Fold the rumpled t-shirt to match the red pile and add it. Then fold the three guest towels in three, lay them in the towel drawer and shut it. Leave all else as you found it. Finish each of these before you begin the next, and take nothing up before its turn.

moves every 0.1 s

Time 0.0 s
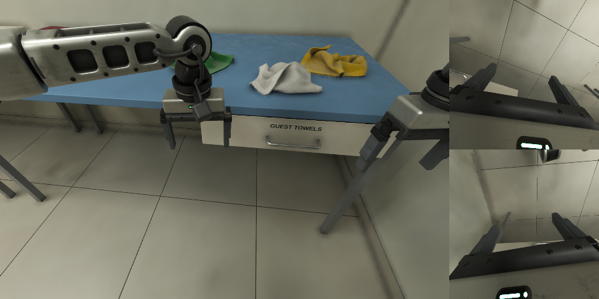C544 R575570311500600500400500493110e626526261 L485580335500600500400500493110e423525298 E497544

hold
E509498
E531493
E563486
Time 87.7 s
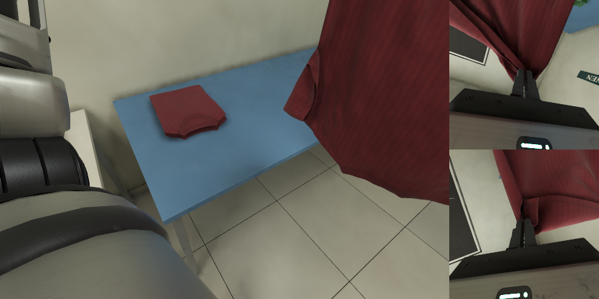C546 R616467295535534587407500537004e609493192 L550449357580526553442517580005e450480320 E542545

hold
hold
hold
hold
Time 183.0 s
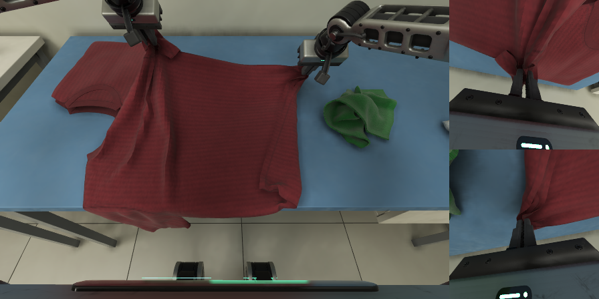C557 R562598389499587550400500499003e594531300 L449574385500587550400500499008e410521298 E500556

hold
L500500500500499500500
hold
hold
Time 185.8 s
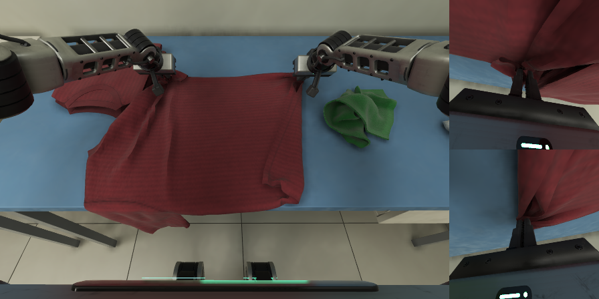C557 R564612400499581559400500498003e584542303 L448610399499579562400500499008e422542302 E500556

hold
R500500500500500500511 L500500500500500500506
hold
hold
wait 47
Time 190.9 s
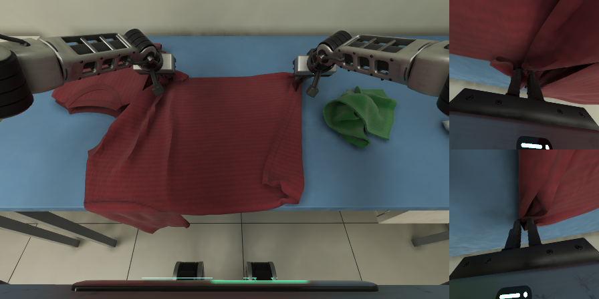C557 R564612400499581559400500498014e584542303 L448610399499579562400500499014e422542302 E500556

R500500500500500500514 L500500500500500500514
hold
hold
hold
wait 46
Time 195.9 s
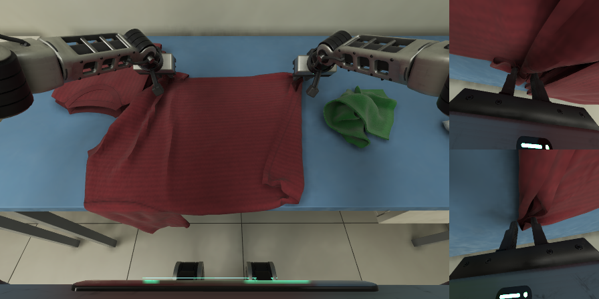C557 R564612400499581559400500498028e584542303 L448610399499579562400500499028e422542302 E500556

R501494498 L500494499
R501483495 L500484496
R501475494 L501477493
R501473494 L501475493
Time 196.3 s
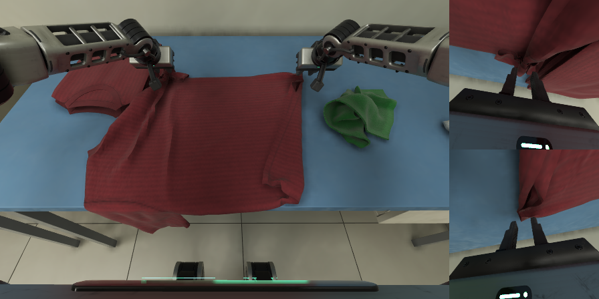C557 R564604398499581559400500498028e589538302 L448602397499579562400500499028e419538301 E500556

R500476485497499499500 L496478484497499500503
R499481470493498499500 L487482467492497499500
R498484460491497500503 L480484455489495498500
R498485457490497499500 L479484452487495498500
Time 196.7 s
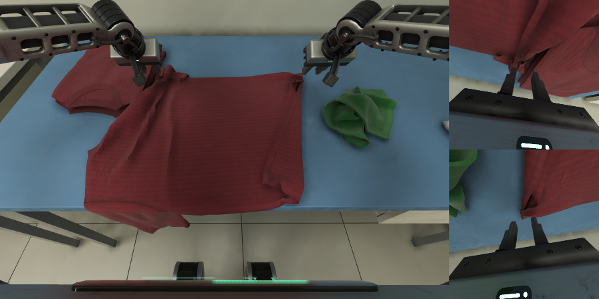C557 R564595384498586551400501495031e599530297 L442594381498585552400501493031e406531296 E500556

R498485457489497499500 L479484452487496498504
R497485457489497499500 L479484452487496498500
R497485457489497500500e515485486 L479484451487495499500e475485478
R498485457489496500500 L479484451487495499500e477486477
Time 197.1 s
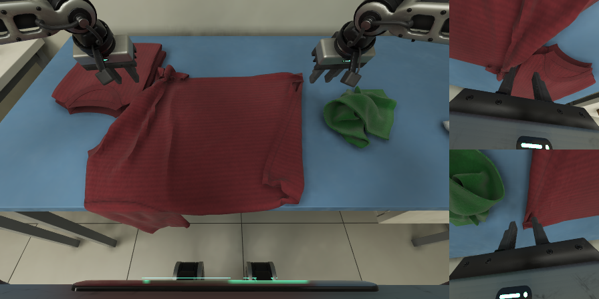C557 R564589365497593537400501490031e607523290 L434587360497594535401502486035e393524285 E500556

R498485457489496499500 L479485451487495498504
R497485457489497499503 L479485451487495498500
R497485457489497499500 L479484452486495498500
R498485457489497499500 L480483452486496498500
